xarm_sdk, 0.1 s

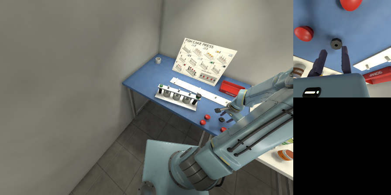R 384 -273 47, 1 0 -100, 89 46 1, 40. Camera 14 194 637, 61 8 -79, 13 -99 0
arm.set_servo_cartesian([384.1, -272.8, 47.4, 179.3, 0.2, 117.4])
arm.set_gripper_position(475)

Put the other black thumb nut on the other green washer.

arm.set_servo_cartesian([385.1, -272.7, 39.4, 179.4, 0.2, 117.4])
